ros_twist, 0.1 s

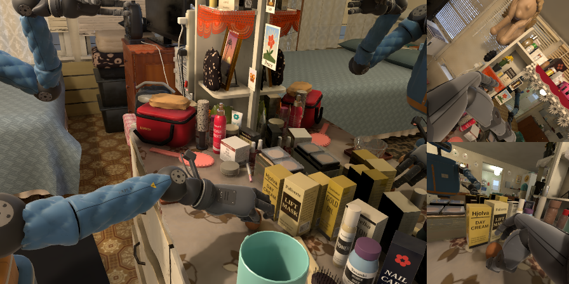R 737 -331 873, 55 26 -80, 73 -61 30, 54, tips 17 12 124, 27 82 125, 6 82 124, -13 40 67. L 512 121 1289, 68 -73 0, -73 -68 3, 96, tips 17 13 122, 29 -106 124, 6 -107 125, -18 -107 121. Camera 412 -878 1369, 34 82 -45, 93 -36 4

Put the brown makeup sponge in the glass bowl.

right_twist: {linear: {x: 0.010, y: 0.015, z: -0.024}, angular: {x: 0.00, y: 0.00, z: 0.00}}
right_gripper: {position: 0.054}
right_thumb: {thumb_x: 0.000, thumb_y: 0.000, thumb_z: 0.000}
right_index: {index_x: 0.000, index_y: 0.000, index_z: 0.000}
right_middle: {middle_x: 0.000, middle_y: 0.000, middle_z: 0.000}
right_ring: {ring_x: 0.000, ring_y: 0.000, ring_z: 0.000}
left_twist: {linear: {x: 0.000, y: 0.000, z: 0.000}, angular: {x: 0.00, y: 0.00, z: 0.00}}
left_gripper: {position: 0.096}
left_thumb: {thumb_x: 0.000, thumb_y: 0.000, thumb_z: 0.000}
left_index: {index_x: 0.000, index_y: 0.000, index_z: 0.000}
left_middle: {middle_x: 0.000, middle_y: 0.000, middle_z: 0.000}
left_ring: {ring_x: 0.000, ring_y: 0.000, ring_z: 0.000}
